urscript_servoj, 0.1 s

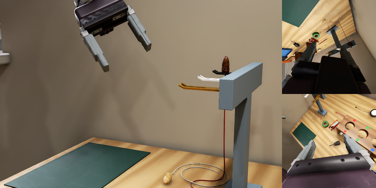R joints 32 -13 44 147 115 42 12, 293 -174 1072, 58 35 -73, 41 -91 -11, 94. L joints 23 3 52 108 98 35 -13, 421 201 1033, 50 -41 -76, 86 31 40, 82. Torso joints 810. Base. Camera 474 -495 1085, -3 98 -19, 100 3 -1
servoj([0.5637, -0.2262, 0.7756, 2.5597, 2.0026, 0.7358, 0.2040]) # right
rq_move(0) # right
servoj([0.3964, 0.0539, 0.9139, 1.8847, 1.7034, 0.6173, -0.2191]) # left
rq_move(33) # left
set_torso([0.810])
set_base([0.000, 0.000, 0.0000])

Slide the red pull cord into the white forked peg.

servoj([0.3714, 0.0571, 0.9108, 1.8407, 1.6491, 0.5965, -0.2984]) # left
rq_move(41) # left
set_base([0.000, 0.000, -0.0006])
